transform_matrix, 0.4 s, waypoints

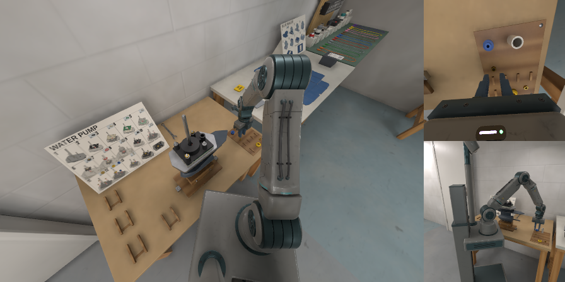R 548 61 59, -7 -8 -99, 74 -67 0, 23. Base. Head 9 55. Camera -4 161 739, 57 9 -82, 15 -99 0
matrix: 0.666 0.742 -0.074 0.548 0.738 -0.670 -0.076 0.061 -0.106 -0.004 -0.994 0.059; gripper: 0.023
base: 0.000 0.000 0.000
head: 0.153 0.958

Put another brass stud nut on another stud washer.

matrix: 0.599 0.799 -0.063 0.547 0.794 -0.602 -0.085 0.061 -0.106 0.001 -0.994 0.013
